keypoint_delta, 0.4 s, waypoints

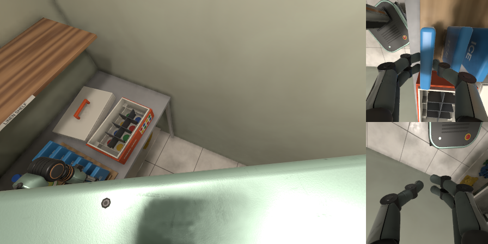R 225 832 93, -2 99 15, -99 0 -10, 12, tips 0 -15 146, 12 14 147, -12 14 147. L -419 749 82, 5 100 -2, -90 6 44, 15, tips 0 16 144, 12 -17 146, -12 -17 146. Base. Camera 1686, 0 90 44, 100 0 0

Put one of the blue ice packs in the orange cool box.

R500500500504500501495500500t500500500i500500500m500500500 L539419570511499492484501505t500471484i500525489m500525489 B500500500
